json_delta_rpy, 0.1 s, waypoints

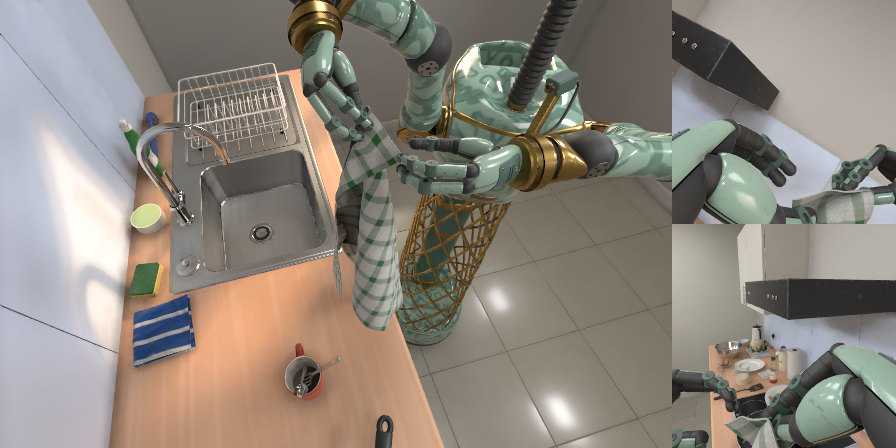R 389 -260 1514, 35 68 -64, 94 -28 21, 0, tips 7 31 105, 17 35 103, 3 43 106. L 404 -198 1496, -22 -97 -9, -95 23 -21, 30, tips 13 -18 104, 18 -60 105, 4 -61 105. Camera 691 -212 1771, -54 -16 -83, -22 98 -4

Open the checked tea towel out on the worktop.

{"right": {"position": {"x": 0.0, "y": -0.2, "z": 0.1}, "thumb": {"thumb_x": 10.5, "thumb_y": 37.0, "thumb_z": -19.3}, "index": {"index_x": -2.9, "index_y": -17.9, "index_z": -11.7}, "middle": {"middle_x": 0.7, "middle_y": -13.5, "middle_z": -8.1}}, "left": {"position": {"x": -6.1, "y": -22.7, "z": -3.5}, "rotation": {"roll": 0.5, "pitch": 0.2, "yaw": -0.3}, "grip": 0.38, "thumb": {"thumb_x": 0.1, "thumb_y": 0.3, "thumb_z": 0.0}, "index": {"index_x": 0.0, "index_y": -0.2, "index_z": 0.0}, "middle": {"middle_x": 0.0, "middle_y": 0.4, "middle_z": -0.4}}}
